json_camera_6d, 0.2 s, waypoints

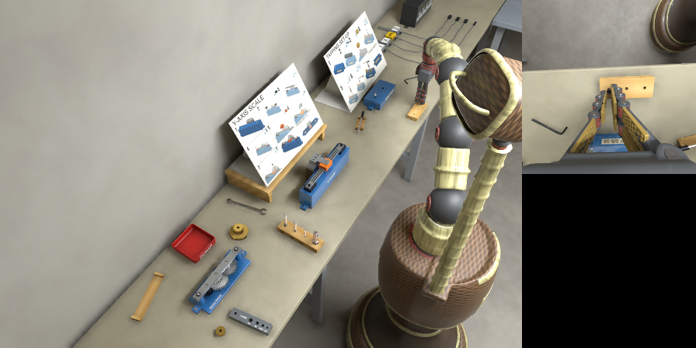R 728 -343 2136, 7 65 75, -58 64 -50, 7. Base. Camera 1472, -7 -66 -75
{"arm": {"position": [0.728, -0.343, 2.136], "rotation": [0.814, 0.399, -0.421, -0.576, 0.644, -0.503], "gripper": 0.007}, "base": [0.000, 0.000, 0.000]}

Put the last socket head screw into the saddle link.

{"arm": {"position": [0.725, -0.369, 2.105], "rotation": [0.814, 0.398, -0.424, -0.577, 0.643, -0.503], "gripper": 0.000}, "base": [0.000, -0.001, 0.000]}
